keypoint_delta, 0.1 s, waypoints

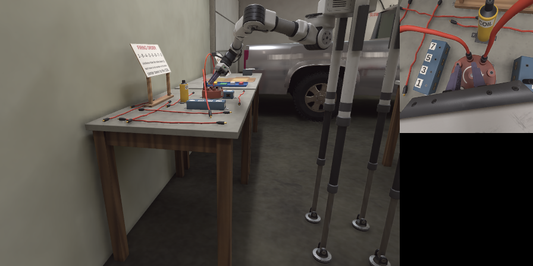R 61 173 1509, -64 76 -11, -18 -1 98, 24. Base. Camera 1102, -1 31 95, 100 3 0

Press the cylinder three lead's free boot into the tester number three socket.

R511452409547538515573539555 B500500500
